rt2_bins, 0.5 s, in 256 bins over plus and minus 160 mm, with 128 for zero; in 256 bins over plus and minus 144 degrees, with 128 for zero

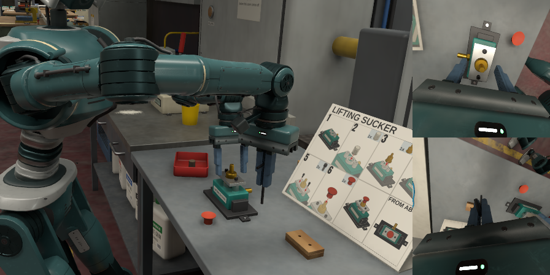R 523 -232 192, 0 1 -100, -83 56 1, 4. L 467 37 101, 7 -19 -98, -91 -40 1, 63. Base. Camera 417 -1061 547, -2 95 -31, 100 4 5

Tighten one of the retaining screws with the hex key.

0 127 130 128 128 128 131 255 94 172 171 115 123 127 176 128 128 128
